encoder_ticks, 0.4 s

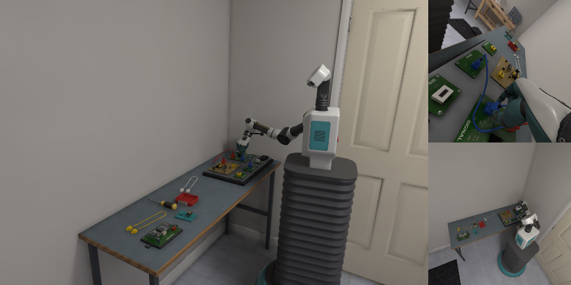R joints 40 35 59 68 -98 -90, 520 -416 84, 13 3 -99, 21 98 6, 6, tips 14 32 124, 15 62 126, 7 45 63, -10 43 56, -22 42 51. Torso joints 375. Base. Camera -24 1700 888, 32 -89 -31, -94 -34 1
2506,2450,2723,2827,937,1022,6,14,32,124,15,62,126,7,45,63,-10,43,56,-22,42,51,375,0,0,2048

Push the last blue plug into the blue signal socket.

2456,2462,2794,2839,970,1033,0,19,67,107,23,26,106,7,45,63,-10,42,56,-21,41,51,375,0,0,2048
